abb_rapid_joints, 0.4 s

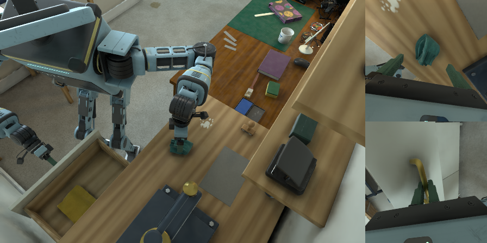R joints 69 37 -87 111 -150 26 -71, 408 14 741, 30 76 -58, -21 -53 -82, 12. L joints 124 121 -88 130 92 -100 111, 219 537 965, -1 0 -100, 98 22 -1, 110. Torso joints 409. Base. Camera 683 623 1827, -52 -9 -85, -24 97 4
T_ROB_R: MoveAbsJ [69.2,37.3,-87.0,111.0,-150.2,26.4,-71.1], vmax, fine, tool0;
T_ROB_R: g_MoveTo 11.8;
T_ROB_L: MoveAbsJ [124.0,121.2,-87.9,129.7,92.4,-99.7,111.4], vmax, fine, tool0;
T_ROB_L: g_MoveTo 110.0;
Set_torso [409.2];
Set_base [0.0,0.0,0.0];

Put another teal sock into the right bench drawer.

T_ROB_R: MoveAbsJ [69.1,37.2,-87.0,111.0,-150.1,26.4,-70.9], vmax, fine, tool0;
T_ROB_R: g_MoveTo 1.4;
T_ROB_L: MoveAbsJ [122.5,122.1,-99.0,128.9,85.0,-89.8,109.9], vmax, fine, tool0;
Set_base [0.1,0.2,0.0];
